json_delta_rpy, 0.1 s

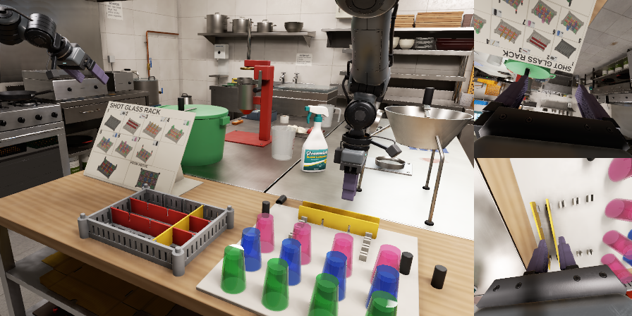R 418 -531 971, 0 0 -100, -100 9 0, 24. L 423 309 1216, 77 0 -64, 0 100 0, 94. Base. Camera -406 -550 1307, 88 36 -31, 38 -92 3

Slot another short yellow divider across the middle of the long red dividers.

{"right": {"position": {"x": 0.3, "y": 4.7, "z": -8.5}}}
